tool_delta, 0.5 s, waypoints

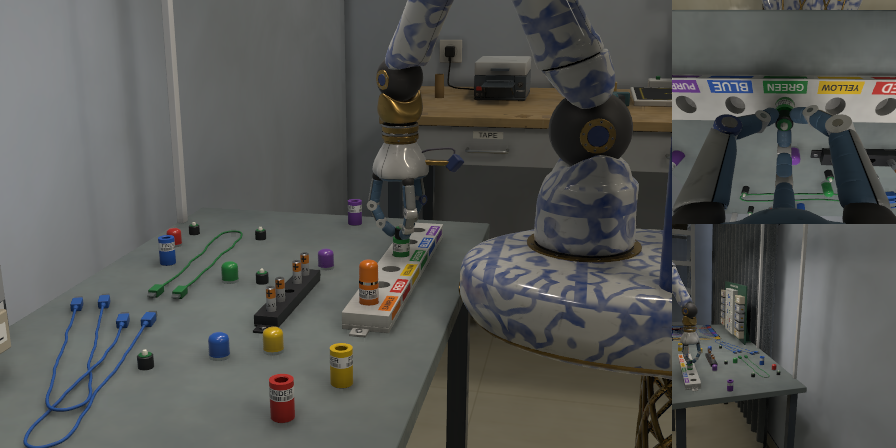R 101 417 1413, 1 100 2, -71 2 -70, 16, tips 0 -16 146, 14 8 146, -14 8 146. Base. Camera 489, -1 28 96, 100 2 0

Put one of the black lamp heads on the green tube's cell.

R500500501499501500517t500489500i510506500m490506500 B500500500
